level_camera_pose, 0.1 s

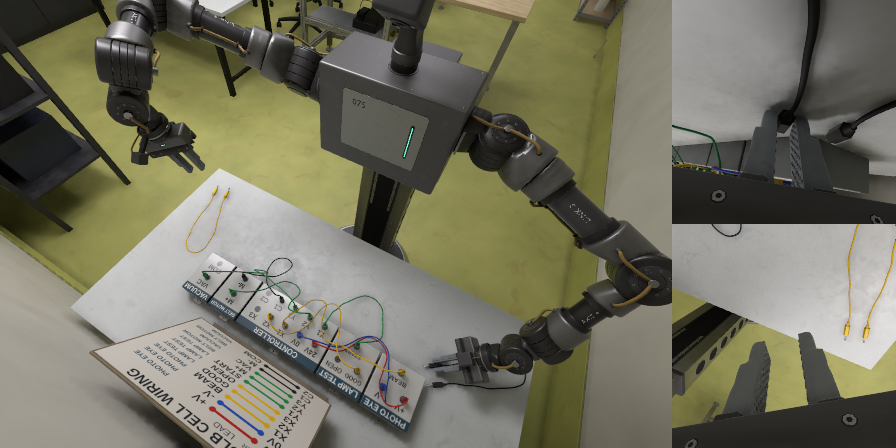R -357 597 551, 27 96 6, -96 27 -2, 26. L 320 930 117, -71 71 -4, 5 0 -100, 13. Base. Camera 946, 2 84 53, 100 -3 0
R411649388527596506404527498026 L580732279429571496505500400013 B500500500

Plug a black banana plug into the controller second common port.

L580728279429571496505500400000
